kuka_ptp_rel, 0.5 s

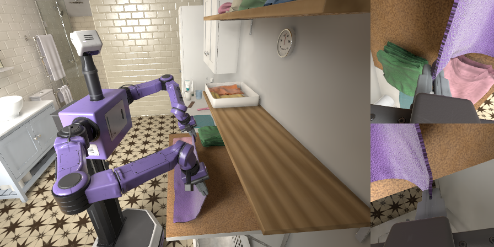R joints 86 61 93 102 -79 -84 -33, 586 -273 1051, 38 7 -92, 91 17 39, 3. L joints 102 37 75 112 37 109 143, 508 148 1051, 34 27 -90, -90 -17 -39, 7. Torso joints 837. Base. Camera 597 -817 1647, -12 87 -47, 99 12 -3

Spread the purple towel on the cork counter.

R: PTP_REL {A1 -2.60, A2 -3.54, A3 -1.17, A4 -5.24, A5 -6.66, A6 8.15, A7 -3.01}
R: GRIP(0.5)
L: PTP_REL {A1 -3.27, A2 -1.07, A3 -1.36, A4 -4.28, A5 -4.17, A6 -5.05, A7 1.49}
L: GRIP(4.3)
